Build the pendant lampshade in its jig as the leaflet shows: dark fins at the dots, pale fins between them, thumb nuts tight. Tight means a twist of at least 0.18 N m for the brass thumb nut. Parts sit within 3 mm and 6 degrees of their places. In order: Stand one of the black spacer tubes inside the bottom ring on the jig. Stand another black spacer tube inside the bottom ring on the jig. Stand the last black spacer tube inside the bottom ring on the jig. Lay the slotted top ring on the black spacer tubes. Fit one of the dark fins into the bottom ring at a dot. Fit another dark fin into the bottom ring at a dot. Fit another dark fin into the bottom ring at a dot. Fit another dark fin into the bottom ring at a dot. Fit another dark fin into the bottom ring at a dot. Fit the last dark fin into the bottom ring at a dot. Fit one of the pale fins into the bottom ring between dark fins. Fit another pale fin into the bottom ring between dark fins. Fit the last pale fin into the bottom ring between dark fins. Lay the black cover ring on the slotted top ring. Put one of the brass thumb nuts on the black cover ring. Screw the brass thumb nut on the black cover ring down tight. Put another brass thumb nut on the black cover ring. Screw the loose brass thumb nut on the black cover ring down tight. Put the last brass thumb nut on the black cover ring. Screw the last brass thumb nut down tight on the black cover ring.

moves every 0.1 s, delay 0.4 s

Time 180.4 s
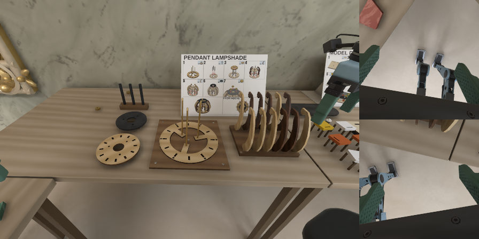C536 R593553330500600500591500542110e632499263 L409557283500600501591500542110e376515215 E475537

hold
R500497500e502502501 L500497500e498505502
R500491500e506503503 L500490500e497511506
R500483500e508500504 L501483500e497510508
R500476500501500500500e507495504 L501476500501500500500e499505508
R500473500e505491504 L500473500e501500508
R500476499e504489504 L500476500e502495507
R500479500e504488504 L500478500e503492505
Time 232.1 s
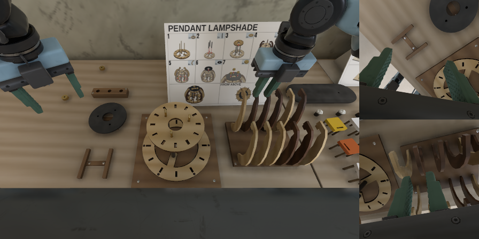C556 R558582328500600500600500501021e619518281 L424567308486599500566509574076e367521263 E500557

L471495498504479503500
L484497499502489502500
L493498499501495501500
hold
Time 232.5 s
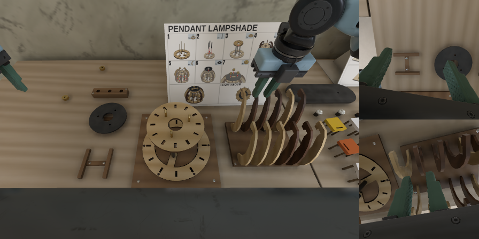C556 R558582328500600500600500501021e619518282 L400563305481598499511503599076e360525248 E500557

hold
hold
R501507499
R502514498
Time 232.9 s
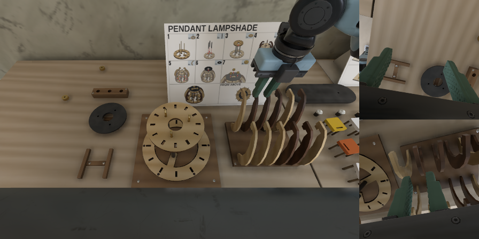C556 R558582328500600500600500501021e619518282 L393562304480598499494500600076e359526246 E500557

R502520499500501500500
R501522500
R501517500
R500510500500500500479
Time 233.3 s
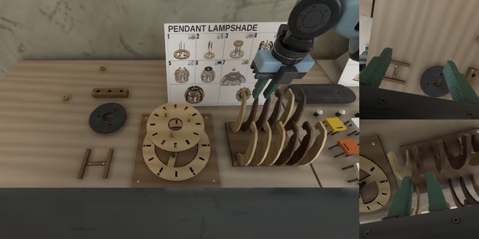C556 R559585327500600500600500501021e620520282 L393562304479598499495500600076e359526246 E500557

R500505500
hold
hold
R500499500
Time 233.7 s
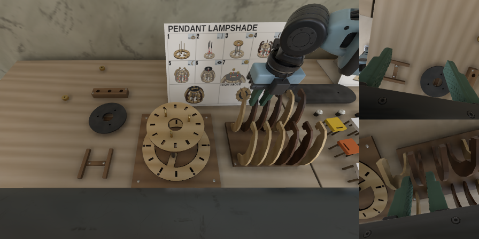C556 R559592327500600500600500500021e620523282 L393562304479598499495500600076e359526246 E500557

R500491500e501493499
R500481500e499487497
R500467500 L500500500
R500455500
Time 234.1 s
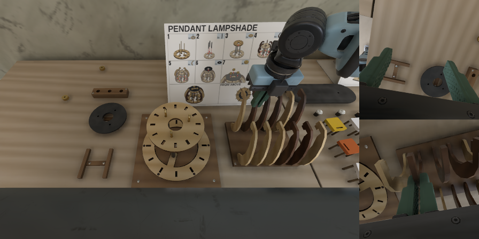C556 R559593327500600500600500500005e620523283 L393562304479598499495500600076e359526246 E500557

R500444500
R500439499e496476494
R499436500500499499500e493472494
R496438501500496499500e489475498
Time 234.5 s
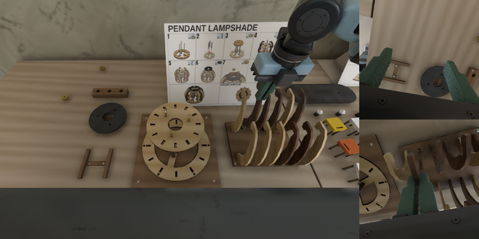C556 R559579327500600500600500500005e620517281 L393562305479598499495500600076e359526246 E500557

R486453502500482500500e483480505
R475472505500468500500
R467495507500459500500
R463514507500454500500
